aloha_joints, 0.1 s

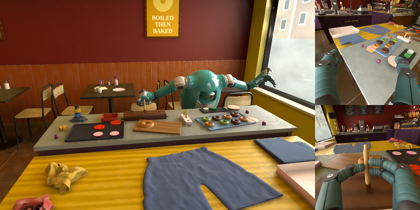R joints -18 37 67 118 -78 36 -124, 351 -619 975, 99 -8 -11, -8 -100 0, 6, tips 0 -13 129, 12 10 131, -12 10 130. L joints -12 59 81 118 -51 75 -121, 341 436 1089, 72 -61 -32, -64 -77 1, 126, tips 0 75 145, 12 -74 147, -12 -74 147. Torso joints 373. Base. Camera 1901 -804 1514, -93 17 -33, 19 98 0
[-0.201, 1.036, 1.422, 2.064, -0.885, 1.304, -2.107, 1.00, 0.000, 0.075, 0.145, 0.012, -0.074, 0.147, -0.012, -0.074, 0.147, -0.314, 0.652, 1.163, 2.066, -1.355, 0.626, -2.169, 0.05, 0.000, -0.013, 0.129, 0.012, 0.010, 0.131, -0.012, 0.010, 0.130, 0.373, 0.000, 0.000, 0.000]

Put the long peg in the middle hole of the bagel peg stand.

[-0.201, 1.037, 1.422, 2.065, -0.885, 1.304, -2.106, 1.00, 0.000, 0.075, 0.145, 0.012, -0.074, 0.147, -0.012, -0.074, 0.147, -0.304, 0.640, 1.151, 2.061, -1.354, 0.627, -2.188, 0.00, 0.000, -0.008, 0.126, 0.012, 0.004, 0.128, -0.012, 0.006, 0.128, 0.373, 0.000, 0.000, 0.000]
